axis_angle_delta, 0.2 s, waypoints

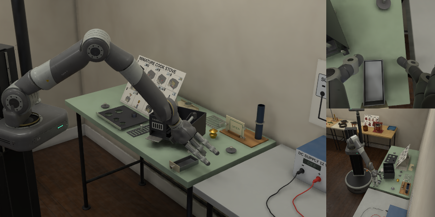R 624 453 73, 30 47 -83, 89 -44 7, 74, tips 0 -50 176, 30 122 159, 0 47 178, -30 123 159. Base. Camera 1370 -1131 1057, -46 79 -41, 87 50 0

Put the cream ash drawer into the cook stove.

position: -6.5 -3.1 -0.6; rotation: 0.43 -0.41 -0.80 0.5; gripper: 7.4; thumb: 0.0 -0.1 0.0; index: 0.0 0.2 -0.2; middle: 0.0 0.0 0.0; ring: 0.0 0.2 -0.2
base: 0.0 0.0 -0.1
